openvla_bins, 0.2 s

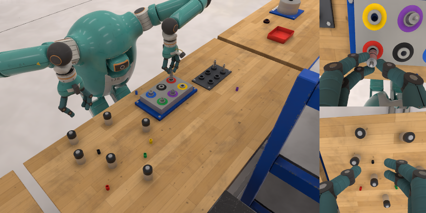R -299 10 904, 1 72 70, 68 -51 52, 40, tips 0 -29 146, 12 28 146, -12 28 146. L 55 -183 1231, 5 70 71, -68 54 -49, 4, tips 0 13 145, 12 -13 147, -12 -4 145. Base. Camera 1700, -2 -72 -70

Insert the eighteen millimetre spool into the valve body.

128 128 128 128 128 128 80 128 128 128 128 128 128 128 128 128 128 131 131 128 129 127 0 128 128 128 128 128 128 128 128 128 128 128 128
